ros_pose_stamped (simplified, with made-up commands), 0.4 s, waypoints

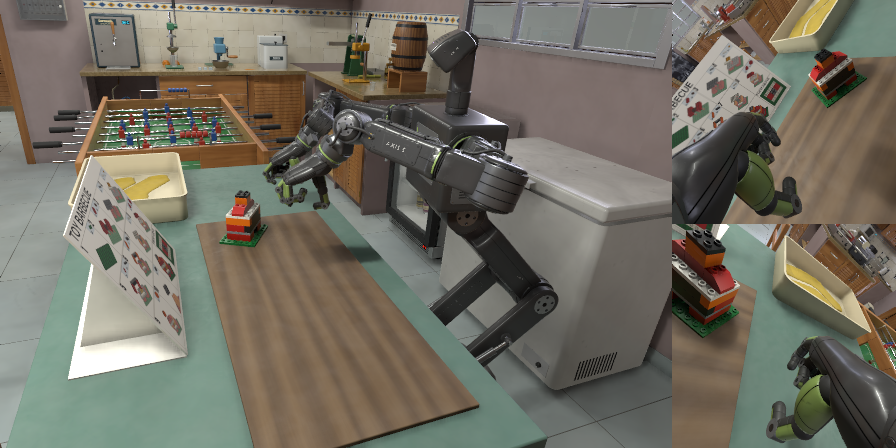R 487 -124 86, 0 -1 -100, 98 -19 1, 28, tips 16 17 107, 16 77 107, 6 44 74, -10 40 66, -21 39 60. L 481 268 174, 0 -1 -100, -93 36 0, 28, tips 16 -17 107, 16 -77 108, 6 -44 74, -10 -40 66, -21 -39 60. Base. Camera 606 1221 581, -19 -89 -42, -98 19 4
right_pose: {position: {x: 0.4871, y: -0.1238, z: 0.0861}, orientation: {x: 0.771, y: 0.637, z: -0.001, w: 0.005}}
right_gripper: {position: 0.0283}
right_thumb: {thumb_x: 0.0158, thumb_y: 0.0169, thumb_z: 0.1067}
right_index: {index_x: 0.0163, index_y: 0.0769, index_z: 0.1073}
right_middle: {middle_x: 0.0061, middle_y: 0.0436, middle_z: 0.0741}
right_ring: {ring_x: -0.0099, ring_y: 0.0403, ring_z: 0.0657}
right_little: {little_x: -0.0210, little_y: 0.0393, little_z: 0.0597}
left_pose: {position: {x: 0.4809, y: 0.2679, z: 0.1740}, orientation: {x: 0.564, y: -0.826, z: 0.003, w: 0.002}}
left_gripper: {position: 0.0280}
left_thumb: {thumb_x: 0.0160, thumb_y: -0.0173, thumb_z: 0.1071}
left_index: {index_x: 0.0160, index_y: -0.0771, index_z: 0.1078}
left_middle: {middle_x: 0.0063, middle_y: -0.0436, middle_z: 0.0742}
left_ring: {ring_x: -0.0095, ring_y: -0.0401, ring_z: 0.0656}
left_little: {little_x: -0.0210, little_y: -0.0394, little_z: 0.0597}
base: {forward: 0.0000, left: 0.0000, turn_left: 0.000}

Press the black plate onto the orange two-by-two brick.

finished: true
